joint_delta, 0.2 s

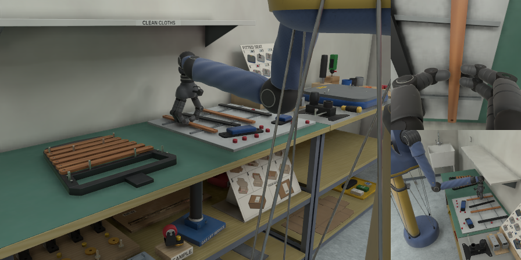R joints 8 10 33 89 20 -102 -114, 592 -664 787, 0 0 -100, 49 87 0, 19, tips 0 -23 158, 15 18 160, -15 18 160. Torso joints 925. Base. Camera 82 763 1199, 30 -91 -28, -95 -32 0

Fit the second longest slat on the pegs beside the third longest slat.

R500501499501500498501485t500504498i500496499m500496499 B500500500
